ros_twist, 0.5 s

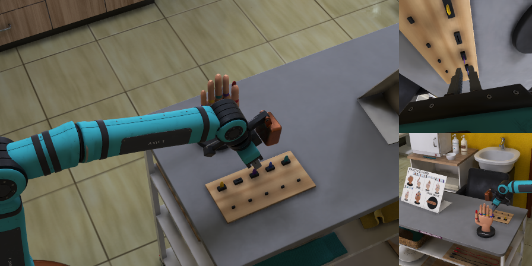R 743 189 72, 36 12 -93, -30 95 0, 15. Camera 501 -905 1480, 6 65 -75, 99 -13 -4

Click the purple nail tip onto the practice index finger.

twist: {linear: {x: -0.002, y: 0.000, z: -0.043}, angular: {x: 0.00, y: 0.00, z: 0.00}}
gripper: {position: 0.015}
